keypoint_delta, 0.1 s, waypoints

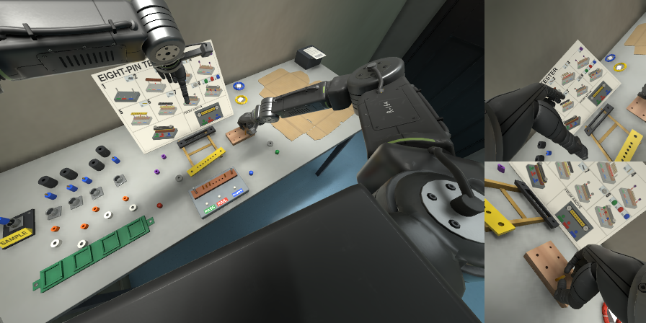R 16 601 510, 0 100 0, -72 0 69, 6, tips 15 26 91, 15 52 92, 5 37 62, -8 34 55, -18 33 50. L -165 315 419, 0 100 0, 40 0 -91, 81, tips 13 10 103, 18 -89 104, 3 -90 105, -11 -90 102, -24 -88 86. Base. Camera 1435, 0 86 51, 100 0 0

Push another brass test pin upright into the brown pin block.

R500508500502500498496500505t500500499i500500500m500499500r500500499l501500500 L499500500501500500501500500 B500500500
